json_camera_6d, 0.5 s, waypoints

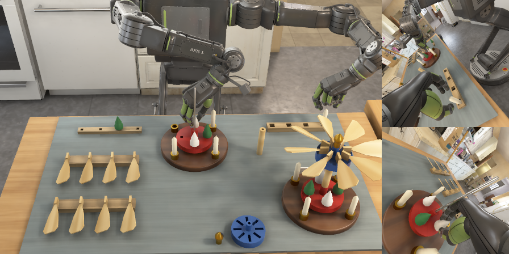R 10 -23 1416, -16 69 71, -84 27 -46, 12, tips 14 32 123, 24 60 125, 6 58 125, -10 43 56, -22 42 51. L 429 -71 1440, -1 75 66, 100 -1 2, 32, tips 15 -23 125, 23 -71 125, 6 -70 125, -10 -40 66, -22 -39 60. Base. Camera 1008, 0 -75 -66
{"right": {"position": [0.010, -0.023, 1.416], "rotation": [0.511, 0.671, -0.538, -0.844, 0.275, -0.460], "gripper": 0.012, "thumb": [0.014, 0.032, 0.123], "index": [0.024, 0.060, 0.125], "middle": [0.006, 0.058, 0.125], "ring": [-0.010, 0.043, 0.056], "little": [-0.022, 0.042, 0.051]}, "left": {"position": [0.429, -0.071, 1.440], "rotation": [-0.028, -0.664, 0.747, 1.000, -0.015, 0.025], "gripper": 0.032, "thumb": [0.015, -0.023, 0.125], "index": [0.023, -0.071, 0.125], "middle": [0.006, -0.070, 0.125], "ring": [-0.010, -0.040, 0.066], "little": [-0.022, -0.039, 0.060]}, "base": [0.000, 0.000, 0.000]}

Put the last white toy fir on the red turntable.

{"right": {"position": [0.011, -0.018, 1.421], "rotation": [0.504, 0.673, -0.541, -0.849, 0.272, -0.453], "gripper": 0.001, "thumb": [0.015, 0.044, 0.120], "index": [0.023, 0.054, 0.123], "middle": [0.006, 0.051, 0.121], "ring": [-0.010, 0.043, 0.056], "little": [-0.021, 0.041, 0.052]}, "left": {"position": [0.429, -0.058, 1.452], "rotation": [-0.028, -0.664, 0.747, 1.000, -0.015, 0.025], "gripper": 0.032, "thumb": [0.015, -0.023, 0.125], "index": [0.024, -0.072, 0.125], "middle": [0.006, -0.070, 0.125], "ring": [-0.010, -0.040, 0.065], "little": [-0.021, -0.039, 0.059]}, "base": [0.000, 0.000, 0.000]}
